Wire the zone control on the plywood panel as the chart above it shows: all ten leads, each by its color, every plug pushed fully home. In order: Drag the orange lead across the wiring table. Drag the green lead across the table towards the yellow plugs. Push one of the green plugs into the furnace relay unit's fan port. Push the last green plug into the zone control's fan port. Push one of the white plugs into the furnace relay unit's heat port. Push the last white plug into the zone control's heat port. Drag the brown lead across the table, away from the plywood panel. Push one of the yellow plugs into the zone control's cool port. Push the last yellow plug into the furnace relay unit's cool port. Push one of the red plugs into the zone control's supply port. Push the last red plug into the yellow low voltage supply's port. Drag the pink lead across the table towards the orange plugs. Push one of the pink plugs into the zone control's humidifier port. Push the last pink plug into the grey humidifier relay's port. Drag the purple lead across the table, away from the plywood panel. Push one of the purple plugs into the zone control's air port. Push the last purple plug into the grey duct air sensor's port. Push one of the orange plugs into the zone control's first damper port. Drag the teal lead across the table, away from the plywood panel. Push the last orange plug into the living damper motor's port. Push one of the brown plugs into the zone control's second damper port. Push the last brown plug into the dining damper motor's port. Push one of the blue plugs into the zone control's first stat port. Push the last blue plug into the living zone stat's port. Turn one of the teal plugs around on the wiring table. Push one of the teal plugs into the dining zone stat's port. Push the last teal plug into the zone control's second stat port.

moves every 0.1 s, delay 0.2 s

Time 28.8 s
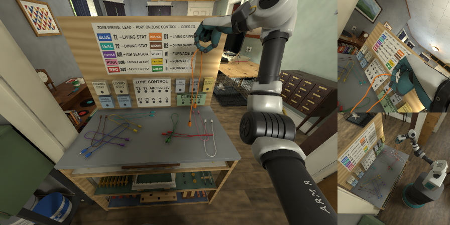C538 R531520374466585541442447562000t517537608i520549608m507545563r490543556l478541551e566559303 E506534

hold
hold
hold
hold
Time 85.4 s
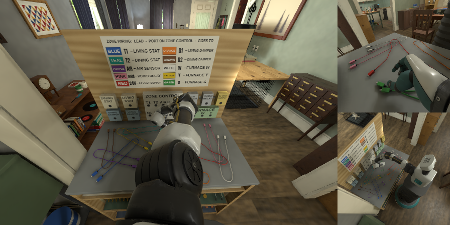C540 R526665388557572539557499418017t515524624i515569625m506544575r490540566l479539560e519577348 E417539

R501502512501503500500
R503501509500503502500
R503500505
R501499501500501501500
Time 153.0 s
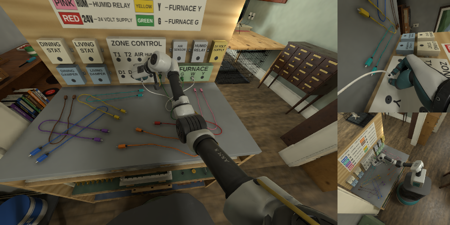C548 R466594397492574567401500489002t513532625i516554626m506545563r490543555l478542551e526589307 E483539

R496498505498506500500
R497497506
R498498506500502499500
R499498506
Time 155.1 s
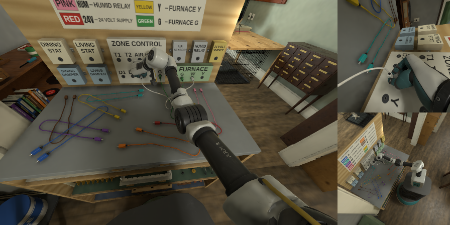C548 R464594404496575566400500493001t516533625i516554626m506545563r490543555l478542551e524579312 E483539

R501499506
R500499507501500500500
R500500507
hold
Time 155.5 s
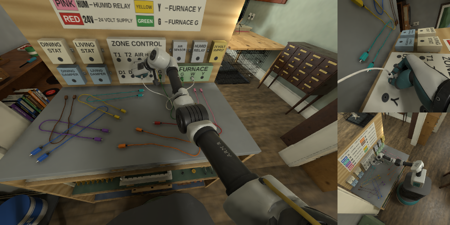C548 R465594405493575566401500489001t515533625i516555626m506545563r490543555l478542551e525579312 E483539

R501499505
hold
hold
Rt499528489i505472487
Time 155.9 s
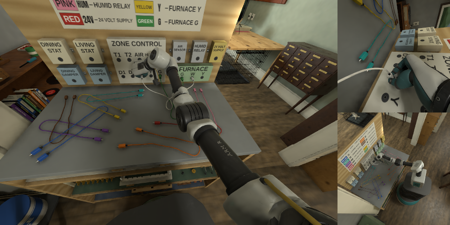C548 R465594406493575566401500489001t515533625i516554626m506545563r490543555l478542551e525577313 E483539

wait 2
R501499503t499514496i502485495
R500499501501500500500t500499500i500499500
R500498499t500498500i500502500
R500498497t500496500i500504500
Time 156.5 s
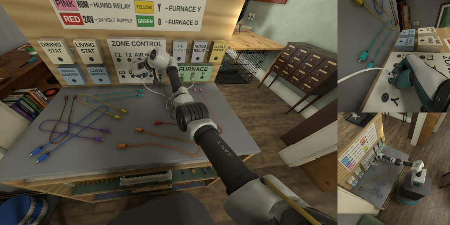C548 R465594406493575566401500489002t515533625i516555627m506545563r490543555l478542551e525577313 E483539

R500494493t500491499i499513499m500499503r500499502l500499501
R500489489500499500500t500488499i498522498m500499506r501496504l501498505
R500482484t500495500i498518498m500499504r500499505l500499504
R502479478t500501500i500504499m500500506r500499503l501498504
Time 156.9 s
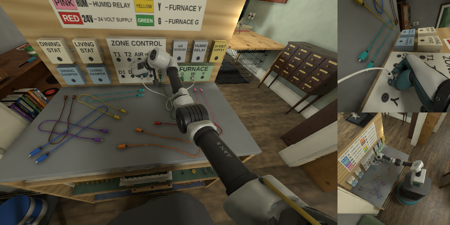C548 R465594404493574567401500489009t515528625i516559627m506544563r490543556l478542551e525579311 E483539

R505477472t500503500i500495500m500500506r500501505l501499504
R512479470499500500500l501499504
R527485477498500500500
R543493487497500500500m500500501r500500502
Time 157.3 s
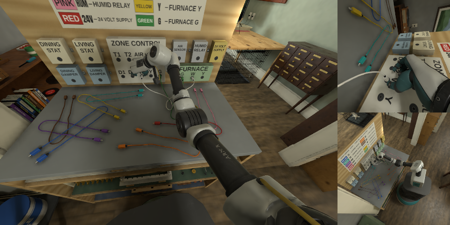C548 R466587397492574567401500488019t515524625i515572625m506543571r490541562l479539556e525584309 E483539

R555500497497500501500i500499500m500500501l500500501
R559502502497500501500r500499501
R559502503497500501500r500499501
R557501501497501500500
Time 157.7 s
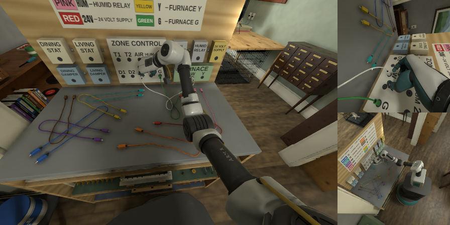C548 R480584391491576565401499488018t515524625i515570625m506543574r490541565l479539559e535590309 E483539

R551501500497501500500
R542500499
R525499499
R511499499
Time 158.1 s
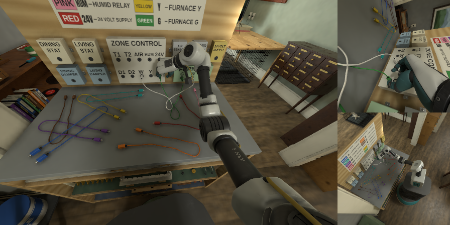C548 R501585392491578562401497489017t515524625i515570626m506543574r490540566l479539560e550591309 E483539

hold
hold
hold
R499498498 B500500503
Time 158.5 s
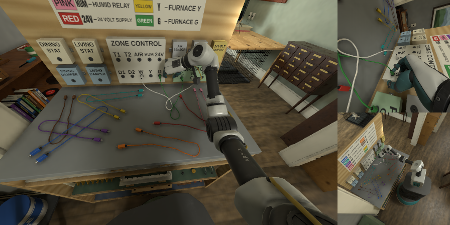C548 R508585392491579561401497489017t515524625i515570626m506543574r490540566l479539560e555591308 E483539

B501502511
B502504523
B503507536
R497498499500500500500 B505509549
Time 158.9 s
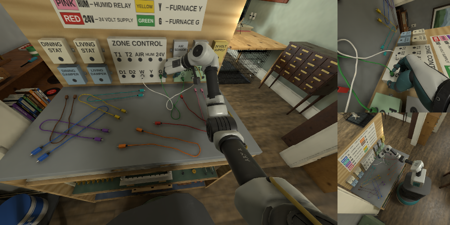C548 R507585392491579561401497489017t515524625i515570626m506543574r490540566l479539560e554591308 E483539

R498498499 B506511558
B506512568
B506513574
B506514579
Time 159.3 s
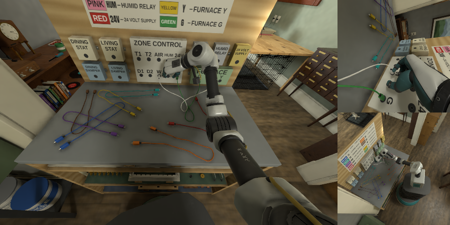C548 R507585392491579561401497489017t515524625i515570626m506543574r490540566l479539560e554591309 E483539

B507515581
B507515581
B507515579
B506514574
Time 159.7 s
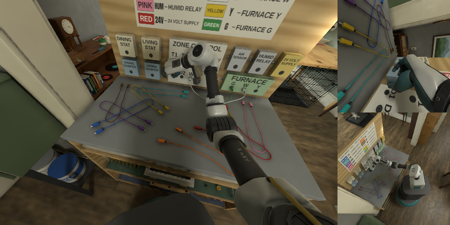C548 R507585392491579561401497489017t515524625i515570626m506543574r490540566l479539560e554591308 E483539

B505513568
B505510559
B504508548
B503507537
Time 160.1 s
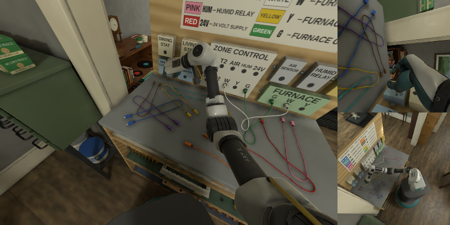C548 R508585392491579561401497489017t515524625i515570626m506543574r490540566l479539560e555591308 E483539

B502505525
B502502513
hold
hold
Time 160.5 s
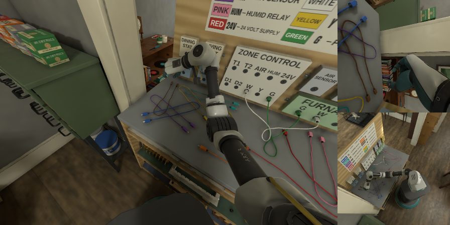C548 R508585392491579561401497489017t515524625i515570626m506543574r490540566l479539560e555591308 E483539

hold
hold
hold
hold
